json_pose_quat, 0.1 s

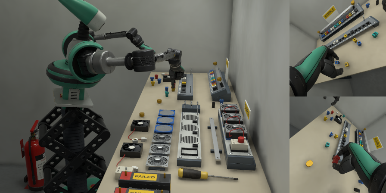R 524 -91 960, 1 1 -100, 48 88 1, 13, tips 15 27 124, 15 66 126, 7 45 62, -10 43 56, -22 42 51. L 485 241 1003, 1 0 -100, -97 24 0, 20, tips 15 -23 124, 15 -72 125, 7 -44 74, -10 -40 66, -21 -39 60. Base. Camera -160 -1863 1509, 27 91 -31, 96 -28 -1
{"right": {"position": [0.524, -0.091, 0.960], "rotation": [0.005, 0.247, 0.969, 0.005], "gripper": 0.013, "thumb": [0.015, 0.027, 0.124], "index": [0.015, 0.066, 0.126], "middle": [0.007, 0.045, 0.062], "ring": [-0.010, 0.043, 0.056], "little": [-0.022, 0.042, 0.051]}, "left": {"position": [0.485, 0.241, 1.003], "rotation": [0.003, -0.618, 0.786, 0.000], "gripper": 0.020, "thumb": [0.015, -0.023, 0.124], "index": [0.015, -0.072, 0.125], "middle": [0.007, -0.044, 0.074], "ring": [-0.010, -0.040, 0.066], "little": [-0.021, -0.039, 0.060]}, "base": [0.000, 0.000, 0.000]}

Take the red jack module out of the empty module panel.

{"right": {"position": [0.511, -0.103, 0.946], "rotation": [0.003, 0.204, 0.979, 0.004], "gripper": 0.000, "thumb": [0.017, 0.054, 0.114], "index": [0.019, 0.038, 0.115], "middle": [0.006, 0.045, 0.063]}, "left": {"thumb": [0.015, -0.022, 0.124], "index": [0.014, -0.072, 0.125], "ring": [-0.010, -0.040, 0.065]}}
